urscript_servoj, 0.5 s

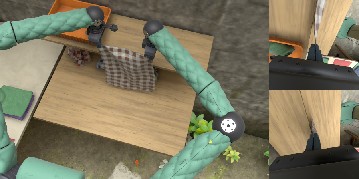R joints 121 37 -104 93 113 -93 143, 807 -167 450, 0 0 -100, -100 0 0, 2. L joints 133 27 -123 91 127 -81 -40, 804 99 450, -1 0 -100, -100 0 1, 2. Torso joints 649. Base. Camera -19 -317 1705, 45 12 -89, 28 -96 1
servoj([2.1034, 0.6516, -1.8237, 1.6155, 1.9794, -1.6303, 2.4903]) # right
rq_move(250) # right
servoj([2.3148, 0.4761, -2.1400, 1.5912, 2.2218, -1.4168, -0.6933]) # left
rq_move(251) # left
set_torso([0.649])
set_base([0.000, 0.000, 0.0000])

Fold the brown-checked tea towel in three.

servoj([2.0876, 0.6791, -1.8471, 1.6859, 1.9363, -1.5652, 2.5215]) # right
rq_move(249) # right
servoj([2.3038, 0.4898, -2.1586, 1.6646, 2.1594, -1.3410, -0.6382]) # left
rq_move(255) # left
set_base([0.000, 0.000, 0.0002])
